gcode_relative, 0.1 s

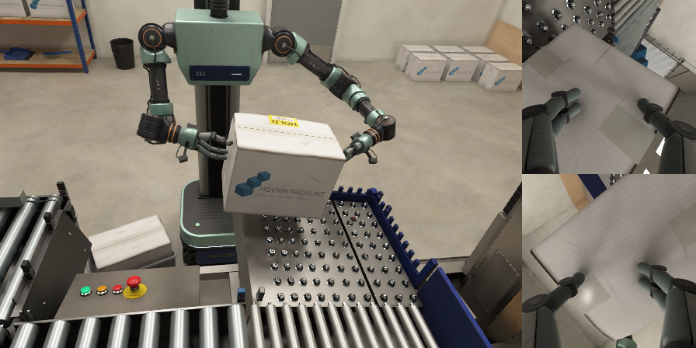R 515 -2 971, 15 96 -25, -54 -14 -83, 74, tips 0 -43 145, 12 47 146, -12 50 146. L 526 371 916, 43 -86 -28, 59 3 81, 79, tips 0 49 145, 12 -47 147, -12 -48 147. Camera 1452 -63 1613, -77 15 -62, 14 99 7

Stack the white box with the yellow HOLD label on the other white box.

T1 G91 G1 X0.8 Y-12.2 Z-0.4 A-0.9 B-0.3 C-1.6 S77.2
T2 G91 G1 X0.7 Y-11.4 Z2.8 A0.5 B0.1 C0.0 S80.7
T2 M100 (thumb) 0.0 -0.2 1.1
